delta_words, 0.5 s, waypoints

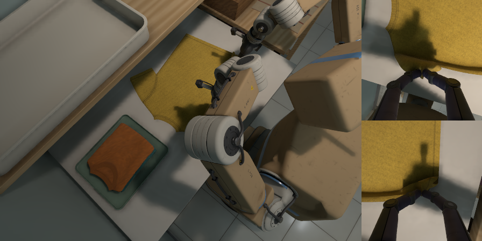R 195 779 571, -20 97 12, 53 0 85, 0, tips 0 -9 144, 0 7 144. L 78 738 328, -11 99 2, 33 2 94, 0, tips 0 9 143, 0 -7 144. Base. Camera 826, -6 93 35, 100 6 0

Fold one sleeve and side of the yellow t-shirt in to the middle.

R left 14 up 9 away 9 tipright 1 open 1t500512494i500482491 L left 33 up 17 away 21 cw 9 tipleft 4t500472482i500539470 B500500500
